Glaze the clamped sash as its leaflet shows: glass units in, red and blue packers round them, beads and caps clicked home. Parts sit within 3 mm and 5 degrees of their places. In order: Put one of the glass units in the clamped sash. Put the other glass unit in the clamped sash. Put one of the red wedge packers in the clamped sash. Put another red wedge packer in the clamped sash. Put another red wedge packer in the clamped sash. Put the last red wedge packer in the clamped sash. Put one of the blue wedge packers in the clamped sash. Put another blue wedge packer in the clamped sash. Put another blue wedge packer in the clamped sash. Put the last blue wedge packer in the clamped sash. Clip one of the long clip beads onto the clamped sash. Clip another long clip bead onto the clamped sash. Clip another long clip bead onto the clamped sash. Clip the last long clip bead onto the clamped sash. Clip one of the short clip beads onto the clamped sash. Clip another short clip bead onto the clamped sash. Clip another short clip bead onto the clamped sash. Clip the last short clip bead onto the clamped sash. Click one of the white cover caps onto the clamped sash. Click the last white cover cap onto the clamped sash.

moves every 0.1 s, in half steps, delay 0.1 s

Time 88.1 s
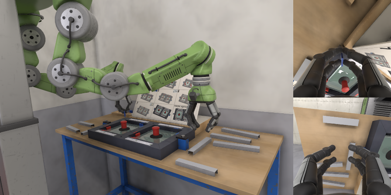C509 R547558426500600500416500555032t518476647i518524646m482524647r482476647e472516426 L465566546509600501599491489000t518507646i518494646m482492646r482509646e395523507

L555500386501558510500
L563500391502552508500
L566500395501546505500
L562500404501536503500
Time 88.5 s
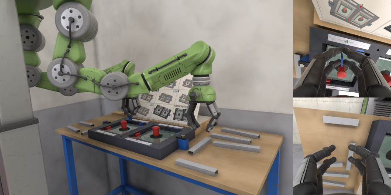C509 R547558426500600500416501555032t518476647i518524646m482524647r482476647e472516426 L477566522502600500587499450000t518507646i518494646m482492646r482509646e402519501

L555502416501526503500
L542506436500516500500
L528510456498508499500
L510508478
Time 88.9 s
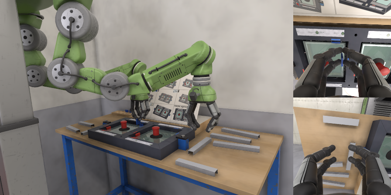C509 R547558426500600500416500555032t518476647i518524646m482524647r482476647e472516426 L489567506499600501577501436000t518507646i518494646m482492646r482509646e413516496

hold
hold
hold
L500506500
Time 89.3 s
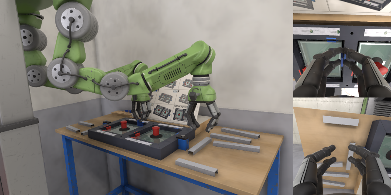C509 R547558427500600500416500555032t518476647i518524646m482524647r482476647e472516426 L490568504500600500576500436000t518507646i518494646m482492646r482509646e414517495

L500514500
L500516500499500497500
L497514501
L496512500
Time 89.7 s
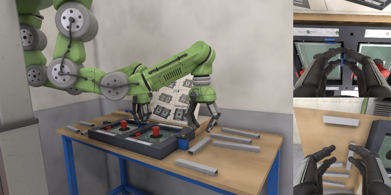C509 R547558426500600500416500555032t518476647i518524646m482524647r482476647e472516426 L490571504501600500576500435000t518507646i518494646m482492646r482509646e414518495

L497510501
L497508501
L498506499m500505498
L498502499t501500500i500500499m500502499r500498499
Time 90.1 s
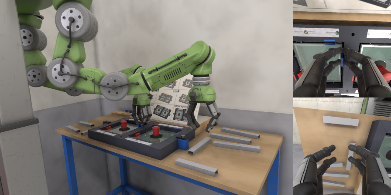C509 R547558426500600500416500555032t518476647i518524646m482524647r482476647e472516426 L490573504501600500576499436000t518507646i518494646m482492646r482509646e413519495

L498498499500500500500t500504500i500495500m500498499r500502500
Lt500507501i500492501m500495500r500505501
Lm500494500r500505501
hold
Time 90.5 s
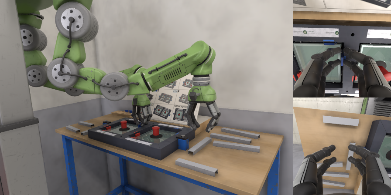C509 R547558426500600500416500555032t518476647i518524646m482524647r482476647e472516426 L490573504501600500576500436008t518512646i518489646m482489646r482512646e413519495

Lm500498500r500502500
hold
Lr500501500
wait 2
L497488501
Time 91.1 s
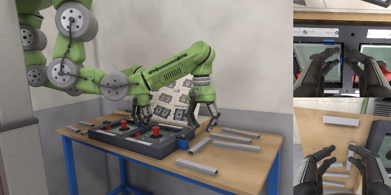C509 R547558426500600500416500555032t518476647i518524646m482524647r482476647e472516426 L490573504501600500576500436012t518514647i518486647m482485646r482514647e413519495

L495480501
L482486511
L473496519
L478502515
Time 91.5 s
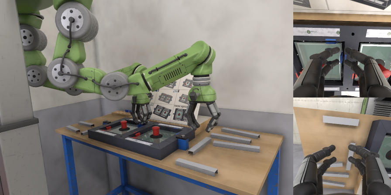C509 R547558426500600500416500555032t518476647i518524646m482524647r482476647e472516426 L489571505501600500576499436012t518514647i518486647m482485646r482514647e412519495

L490506506
L497508501
L500510500
L500510500
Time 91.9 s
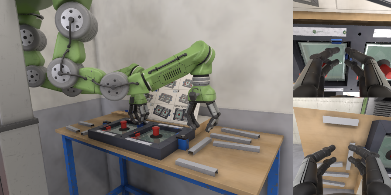C509 R547558427500600500416500555032t518476647i518524646m482524647r482476647e472516426 L486572507501600500576499436012t518514647i518486647m482485646r482515646e410520496

L498510499
L498510499
L498508499
L498494499
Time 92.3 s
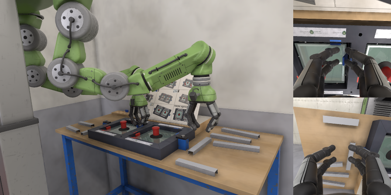C509 R547558426500600500416500555032t518476647i518524646m482524647r482476647e472516426 L487574507500600500576500436012t518514647i518486647m482485646r482515647e410521496

L499484497
L508484491
L516492484
L512498486
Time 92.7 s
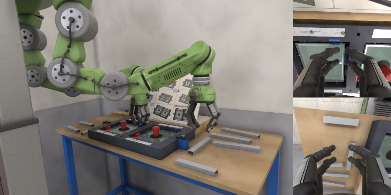C509 R547558427500600500416500555032t518476647i518524646m482524647r482476647e472516426 L488572506501600500576499436012t518514647i518486647m482485646r482515647e411520496

hold
hold
hold
hold
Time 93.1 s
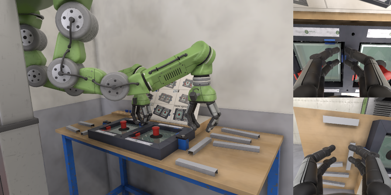C509 R547558426500600500416500555032t518476647i518524646m482524647r482476647e472516426 L490572504500600500576500436012t518514647i518486647m482485646r482515647e413519495

L497490501
L496480500t500503500i500497500m500498500r500502500
L484468500t500508500i500491500m500492500r500508500
L467462502t500510500i500489500m500490500r500510500
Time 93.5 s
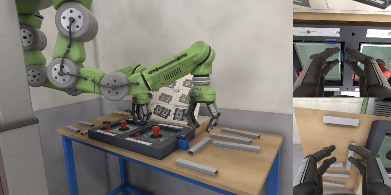C509 R547558427500600500416500555032t518476647i518524646m482524647r482476647e472516426 L490570504501600500577500436014t518515647i518486647m482485646r482515647e413518495

L441470505
L420482507
L416494505
L425500505
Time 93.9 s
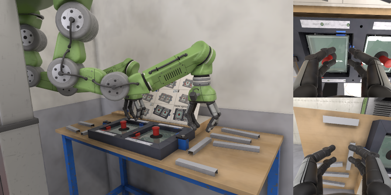C509 R547558426500600500416500555032t518476647i518524646m482524647r482476647e472516426 L479564505502600500576499436034t518525647i518475647m482476646r482524647e403519495

L442506504
L459510504
L478516501
L491522499
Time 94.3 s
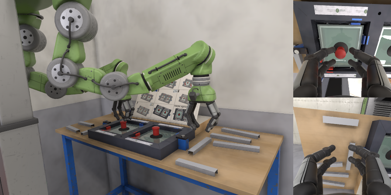C509 R547558426500600500416500555032t518476647i518524646m482524647r482476647e472516426 L466565506501600500576499436034t518525647i518475647m482475646r482525647e391521493

L497526501
L497524501t500497500i500503500m500502500r500497500
L497520501t500495500i500505500m500505500r500495500
L496514500t500498500i500502500m500502500r500498500
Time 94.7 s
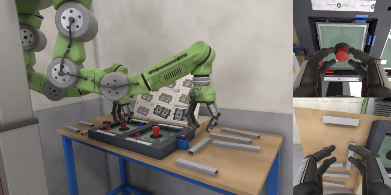C509 R547558426500600500416500555032t518476647i518524646m482524647r482476647e472516426 L465571506500600500576500436033t518524647i518475647m482475646r482524647e390523493

Lt500494498i500509498m500509498r500491498
L498500499t500498500i500502500m500501500r500498500
Lt500494498i500508498m500508498r500492498
L498500499t500500501i500500501m500500501r500500501
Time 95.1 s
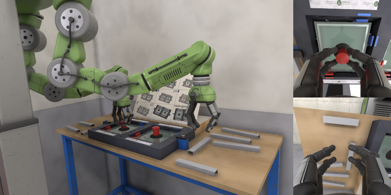C509 R547558426500600500416500555032t518476647i518524646m482524647r482476647e472516426 L465572506501600500576500436021t518518646i518482646m482482646r482518646e390524493

Lt500497501i500503501m500503501r500497501
Lt500498501i500502501m500502501r500497501
Lt500495500i500504500m500504500r500496500
Lt500495500i500505500m500505500r500495500
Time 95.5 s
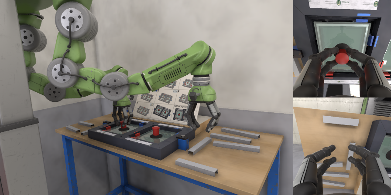C509 R547558426500600500416500555032t518476647i518524646m482524647r482476647e472516426 L465573506501600500576500436016t518516647i518484647m482484646r482515647e390524493

Lt500495500i500505500m500504500r500495500
Lt500497500i500505500m500504500r500495500
Lt500501500i500505500m500505500r500495500
Li500501500r500499500
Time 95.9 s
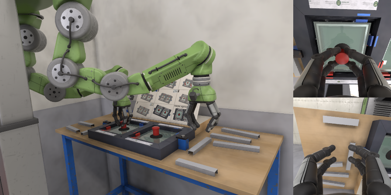C509 R547558426500600500416500555032t518476647i518524646m482524647r482476647e472516426 L465573506501600500576500436006t518511647i518489647m482489646r482510647e390524493

Lt500498499i500502499m500501500r500498499
Lt500491497i500509496m500507497r500491496
Lt500487495i500516493m500513493r500483492
Lt500487494i500517492m500515492r500482491
Lt500491496i500513494m500511495r500487494
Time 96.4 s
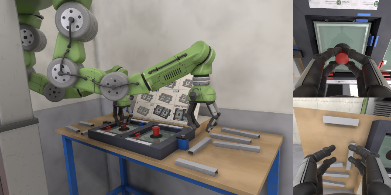C509 R547558426500600500416500555032t518476647i518524646m482524647r482476647e472516426 L465573506500600500576500436001t519509646i518492646m482493646r482507646e390524493

Li500513494m500511495
L499496497
hold
L501496498
L498496499
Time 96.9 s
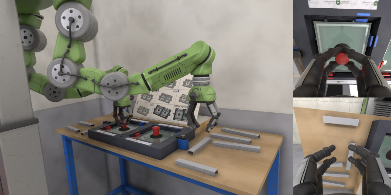C509 R547558427500600500416500555032t518476647i518524646m482524647r482476647e472516426 L466573506500600500576500436000t519508646i518493646m482493645r482506646e390524493

L495496501
Lt499494497i500510495m500509496r500490495
Lt499503500i500499499m500499499r500501499
Lt499513501i500487501m500487501r500514501
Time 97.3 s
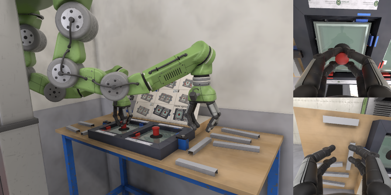C509 R547558426500600500416500555032t518476647i518524646m482524647r482476647e472516426 L465573506500600500576500436000t519508646i518493646m482493645r482506646e390524493

Lt500515501i500484501m500483501r500518501
L497498501t500514501i500483501m500483502r500518501
Lt500506500i500491500m500491500r500509500
Li500497500m500497500r500503500
